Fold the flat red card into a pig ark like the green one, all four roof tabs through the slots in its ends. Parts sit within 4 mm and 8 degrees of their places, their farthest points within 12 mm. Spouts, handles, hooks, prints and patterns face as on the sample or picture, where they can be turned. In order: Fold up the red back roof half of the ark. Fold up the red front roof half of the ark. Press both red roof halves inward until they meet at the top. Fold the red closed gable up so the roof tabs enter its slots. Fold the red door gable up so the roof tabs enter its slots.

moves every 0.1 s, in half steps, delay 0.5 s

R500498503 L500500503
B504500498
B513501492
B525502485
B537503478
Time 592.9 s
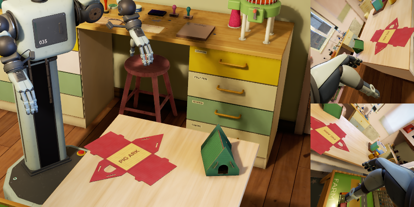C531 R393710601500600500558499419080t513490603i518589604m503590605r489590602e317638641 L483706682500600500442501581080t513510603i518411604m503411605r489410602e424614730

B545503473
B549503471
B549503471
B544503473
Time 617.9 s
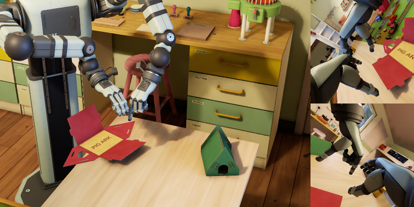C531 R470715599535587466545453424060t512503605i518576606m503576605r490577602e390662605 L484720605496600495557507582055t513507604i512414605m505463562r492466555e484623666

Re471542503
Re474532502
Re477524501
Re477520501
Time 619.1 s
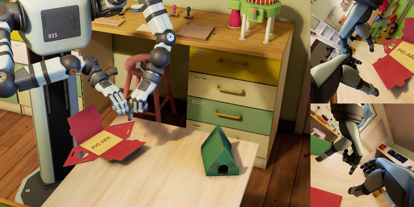C531 R470715599535587466545453424060t512503605i518576606m503576605r490577602e374695606 L484720605496600495557507582055t513507604i512414605m505463562r492466555e484623666

R465508540505478516500t500510500i500491500m500495500r500495500 L520518479501478498500
R458510546505478516500t500503500i500496500m500496500r500496500 L521520477501476498500
R452512549505478516500t500503500i500498500 L521520477501474498500
R442518555505478516500t500504499i500496499m500498499r500498500 L523522478503474499500
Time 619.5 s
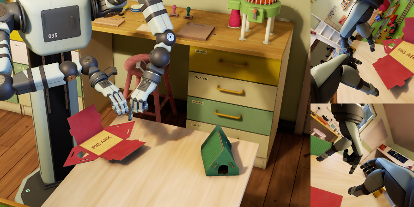C531 R470715600535588467546453425059t512503605i518575606m503574605r490575602e371698607 L484721605496600495556507583055t513507604i512414605m505463562r492466555e485623666

R432522564505482516500t500500499i500499500m500499500e472574614 L524522476503476499500
R430524565503488511500t500501500e443534556 L524522476501476498500
R432522564502494505500e421496488 L522522475501474498500
R435522559e418470445 L520522474501474498500
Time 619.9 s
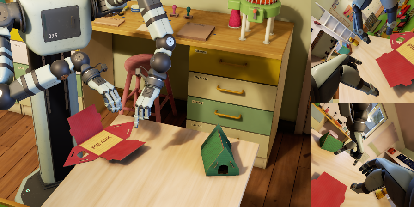C531 R463717608530592476562462431040t513513605i518565606m503566605r490567602e367715619 L488725600497600495543506590055t513507604i512414605m505463562r492466555e485627664

R439522551e431462443 L520520474501476498500
R452526545e450462453 L523522478501476498500
R467532537 L525520479501476498500
R481538524 L523520478503476499500
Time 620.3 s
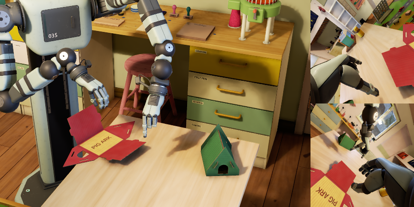C531 R449722621523596482574471439037t513514604i518564606m503564605r490565602e360730640 L494729595498600496525504597055t513507604i512414605m505463562r492466555e485631661

R489540512 L524522476503476499500
R494540506502498501500 L524522476501474498500
R497538505 L523522478501474498500
R498534504 L519518481501478498500
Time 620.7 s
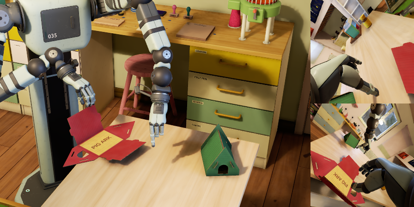C531 R437726631522596482574472440037t513515605i518564606m503564605r490565602e345722628 L499735589499600497507503600055t513507604i512414605m505463562r492466555e485636658

R499526502 L515512485500484500500
R499516502 L508506493500490500500
L503502499
hold
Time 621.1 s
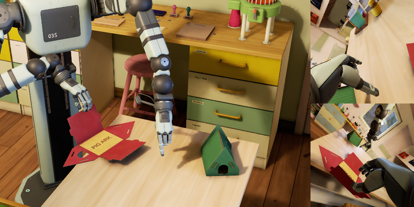C531 R434734634522596482575472440037t513515605i518564606m503564605r490565602e345714618 L504739584499600499488501599055t513507604i512414605m505463562r492466555e484643656

hold
hold
hold
R501498503
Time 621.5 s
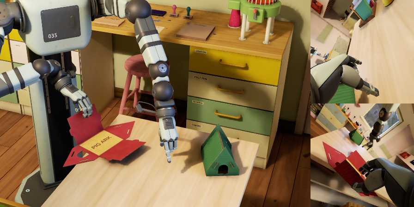C531 R434740634522596483575472440037t513515605i518564606m503564605r490565602e351706611 L507743580499600500476500597055t513507604i512414605m505463562r492466555e483648654

R502498501 L501498503
hold
hold
hold
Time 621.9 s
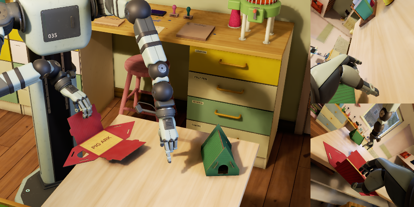C531 R433740634522596483575472440037t513515605i518564606m503564605r490565602e351706611 L507743580500600500475500597055t513507604i512414605m505463562r492466555e483648654

R502498501t500503500i500496500m500497500r500497500
R504498500t500505500i500494500m500495500r500495500
Rt500505500i500494500m500495500r500495500
Rt500505500i500493500m500495500r500495500
Rt500505500i500493500m500495500r500495500
Rt500505500i500493500m500495500r500495500
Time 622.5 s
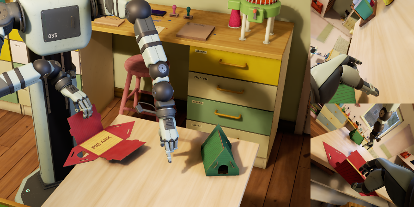C531 R434740634522596483575472440037t513515605i518564606m503564605r490565602e351706611 L508743580500600500475500597055t513507604i512414605m505463562r492466555e483648654

Rt500505500i500493500m500495500r500495500
R499498502t500505500i500493500m500494500r500495500
Rt500505500i500493500m500494500r500495500
Rt500506500i500493500m500494500r500495500
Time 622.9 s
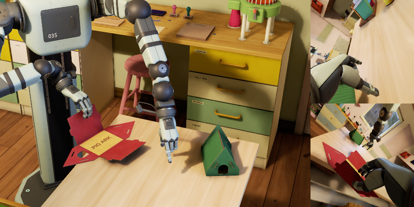C531 R434740634522596483575472440025t513520605i518557606m503559605r490559602e351706611 L508743580500600500475500597055t513507604i512414605m505463562r492466555e483648654

Rt500506500m500494500r500495500
Rt500506500m500494500r500495500
Rt500503499i500497499m500499499r500494500
Rt500508497i499494498m500499499r500492500
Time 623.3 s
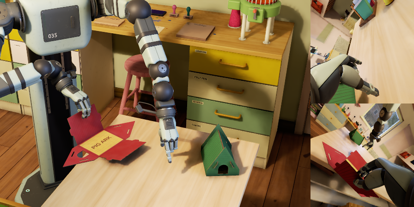C531 R434740634522596483575472440012t513525605i518549606m503552606r490553602e351706611 L508743580500600500475500597055t513507604i512414605m505463562r492466555e483648654

Rt501512495i499491497m500499498r500493500
Rt502516494i499491496m500498498r500497499
Rm500498499r501497498
Ri498490496m500498500r501497498
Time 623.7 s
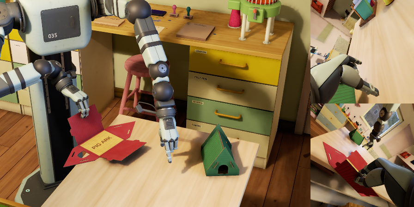C531 R434740634522596483575472440001t513530605i518542606m503545606r490547602e351707611 L508743580500600500475500597055t513507604i512414605m505463562r492466555e483648654

R505498498r501498499
R513498493500502500500
R523498487
R531498480500502500500
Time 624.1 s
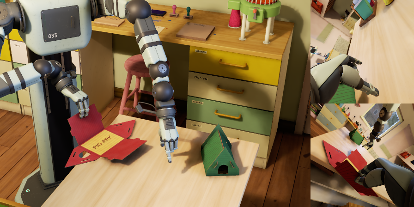C531 R434740634522596483575472440000t513531605i518541605m503543604r489541603e351707611 L508743580500600500475500597055t513507604i512414605m505463562r492466555e483648654

R539496473500504500500
R545496470
R550496470500502500500
R552496466498504499500
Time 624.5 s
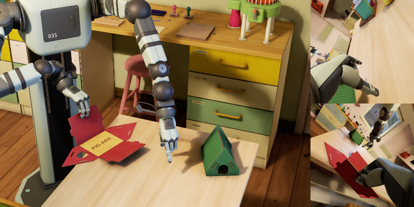C531 R436740633522596483575472440000t513532605i517541605m503542604r490541602e352707611 L508743580500600500475500597055t513507604i512414605m505463562r492466555e483648654

R551498468
R548498469500504500500
R542500472
R534500477500502500500 L498498504
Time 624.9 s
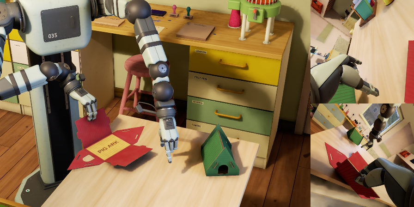C531 R444740627521596483574473438000t513532605i517541605m503542604r490541602e356707611 L508743580500600500475500597055t513507604i512414605m505463562r492466555e483648654

R525498484
R516498491
Rt501515494i500491496m500498498r500499500
hold
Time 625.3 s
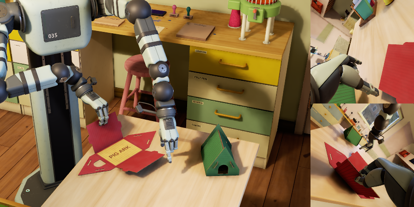C531 R455740620521596482572472436000t513532605i517541605m503542604r490541602e365701608 L508743580500600500475500597055t513507604i512414605m505463562r492466555e483648654

L499498502
hold
hold
hold
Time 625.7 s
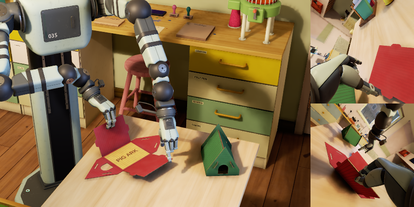C531 R461740616521596481571472436000t513532605i517541605m503542604r490541602e370698607 L508743580500600500475500597055t513507604i512414605m505463562r492466555e483648654

Rt500508498i498496499m500499500 L499500502
Rt500499500i500499500m500499500r500499500 L498502504
R497496501i500501500m500501500r500501500 L498504504500502500500
R496494503 L496506503
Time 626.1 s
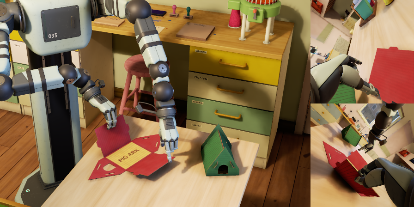C531 R461740616521596481571472436000t513532604i519541605m503542603r490542603e370697607 L508743580500600500475500597055t513507604i512414605m505463562r492466555e483648654

R496492503t500500499m500502500r500502500 L496506503
R497490505i501503501m500502500r500502500 L496504503
R493476512t500496499i501507500m500505500r500506500 L498504504
R487460516500498500500t500493500i500515500m500510501r500512500 L498506504500502500500
R486450506497488501500t500490500i500517500m500513502r500509499 L498506504
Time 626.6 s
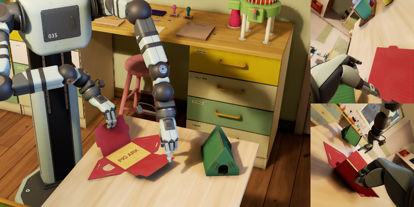C531 R461740616521596481571472436000t513529605i519541605m503542603r490542603e370697607 L508744580500600500476500597055t513507604i512414605m505463562r492466555e484648654

R489448492493476505500t500489500i499516500m500514502r500510499e502522517 L496504503
R494456486489464508500t500493500i499509500r500509500e483484484 L496504503
R499472486488456510500t500497500m500504500r500508500e463458463 L496506503500502500500
R500480482488450510500t500501500i499501500e456456463 L496506503
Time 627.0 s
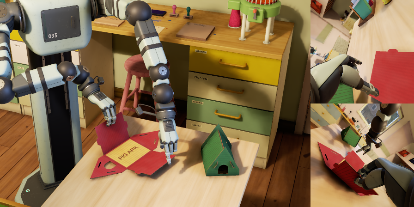C531 R460736617521596482572472436005t513527604i519544605m503546603r490546603e370701609 L507745580500600500476500597055t513507604i512414605m505463562r492466555e484649654

R502488483489450508500r500502500 L495504504
R501494485487450507500 L497504505
R500502487486450509500 L498504504
R502506488488450510500e490480488 L498504504
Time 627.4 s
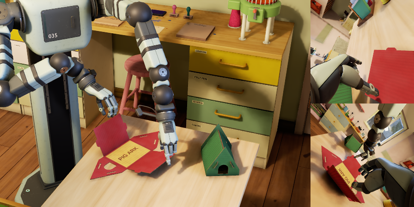C531 R458727615521596481584473453032t513516604i518561605m503561605r490559602e369707613 L507747581500600500477500597055t513507604i512414605m505463562r492466555e484651654

R502508488488450510500e499486493 L498504504
R502510488489450508500e506484492 L495506504
R502512488488450510500e514480491 L495504504
R502516488488450510500 L495504504
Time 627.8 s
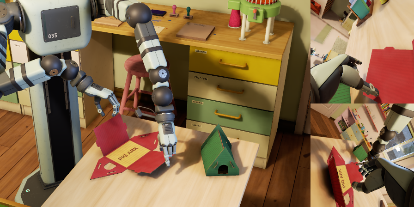C531 R459725612521596480597476490031t513517604i518562605m503561605r490562602e361699606 L507748581500600500478500598055t513507604i512414605m505463562r492466555e484651653

R505522487488452510500 L498504504
R511536483489456508500 L497506505
R516550479490462506500 L497506505
R517562482493472505500 L497506505
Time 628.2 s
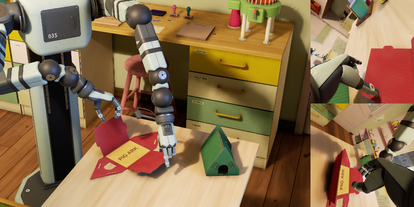C531 R459728608522595480595484527031t513517604i518562605m503561605r490562602e360695604 L506750581500600500478500598055t513507604i512414605m505463562r492466555e484652653

R515568485495484502500e539514512 L495504504
R513572489497490501500e533518515 L495502504
R511572492497494501500e530510511 L495502504
R510560494e528498506 L495502504
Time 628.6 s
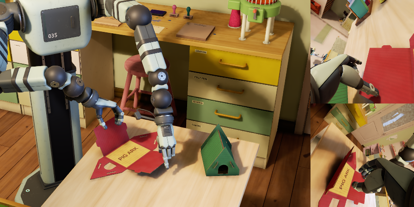C531 R461734604523595480581493559031t513517604i518562605m503561605r490562602e366690603 L506751582500600500478500598055t513507604i512414605m505463562r492466555e484653653

R507546495e522498505 L497504505
R504524497500500500500 L498500504
hold
hold
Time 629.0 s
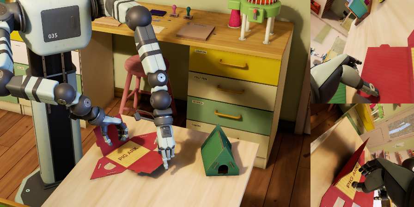C531 R465749601523595480573497568031t513517604i518562605m503561605r490562602e373691605 L505752582500600500478500598055t513507604i512414605m505463562r492466555e484654653

hold
hold
hold
R499502502
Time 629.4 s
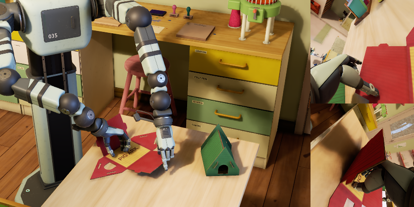C531 R467758600523595479572497569031t513517604i518562605m503561605r490562602e377692606 L505753582500600500478500598055t513507604i512414605m505463562r492466555e484654653

R500508504
R499512506
R497512505
R498514504
R496512503
R496510503
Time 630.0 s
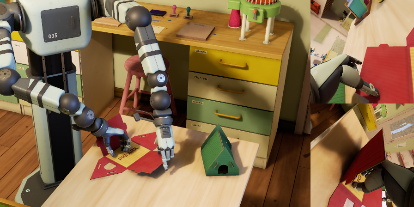C531 R466758600523595479573497569031t513517604i518562605m503561605r490562602e377692606 L505753582500600500478500598055t513507604i512414605m505463562r492466555e484654653

R497508501
hold
L499498502
Rt501502501
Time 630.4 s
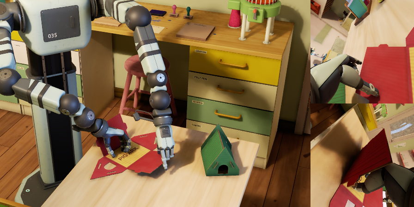C531 R467758600524595479573497569032t512516604i517561605m503561605r490562602e378692606 L505753583500600500478500598055t513507604i512414605m505463562r492466555e484654653

Ri501502501
hold
L499500511500498500500
R498508504 L499500527498492499500
R496506503 L497498532498490499500
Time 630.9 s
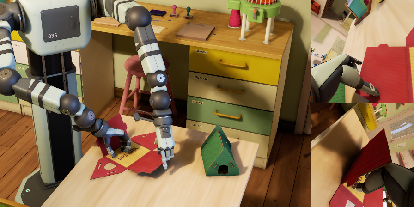C531 R467758600523595479573497569032t512517605i517561605m503561605r490562602e378692606 L505753583500600500478500597055t513507604i512414605m505463562r492466555e484654653

L491498525500494500500
Rt501502499 L491496513
L491490509
R498506504 L492484507500502500500i501502501
Ri501502500 L491478509500506500500
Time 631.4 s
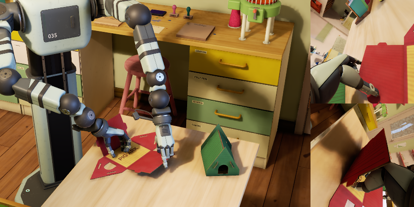C531 R467758600523595479573497569031t513517605i518561606m503561605r490562602e378692606 L505753586500600499474501597055t513507604i512414605m505463562r492466555e484652653

L492472511500514500500i502503501
R496506503t500499500 L493470514502522501500
L492470516502526501500i502504502
R496508503 L488470519500528500500
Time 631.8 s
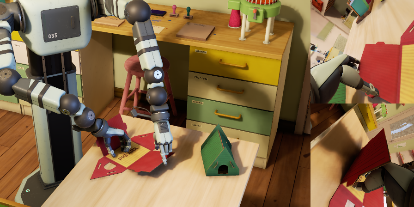C531 R467758600524595479572497569030t513518604i518561606m503561605r490562602e378692606 L503752588500600499473501596056t513507604i512412604m505463562r492466555e483649654

Rt500498500i500503500 L485470519500530500500
L483474520502530501500i502504502
L482480522502530501500
Rt500498501 L480484526502530501500i502503501
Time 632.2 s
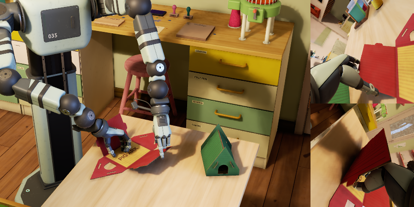C531 R467758600524595479573497569030t513519604i518561605m503561605r490562602e378692606 L502746591500600499484501599056t513507604i512413604m505463562r492466555e483643655

L478486525502530501500
Rt500497501 L478488525502530501500
Ri500502501 L476494524502530501500
L475498525500530500500
